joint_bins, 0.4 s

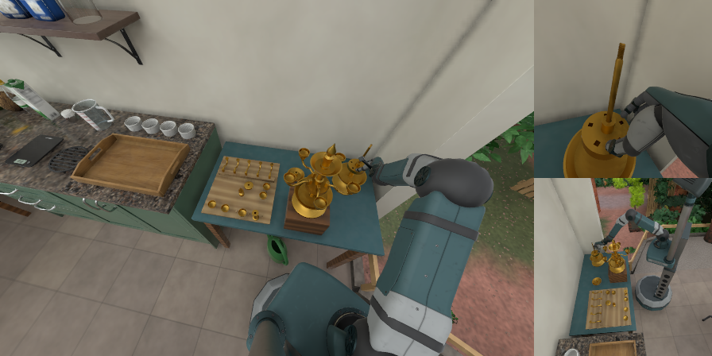R joints -14 52 94 -17 40, 724 203 186, 23 46 -86, 95 -29 10, 32, tips 14 14 124, 15 79 126, 6 43 74. Torso joints 715. Base. Head 40 56. Camera -6 219 895, 43 36 -83, 64 -77 0

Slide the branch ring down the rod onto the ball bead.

128 125 129 130 128 87 130 129 128 128 128 128 128 128 128 128 128 128 128 128 128
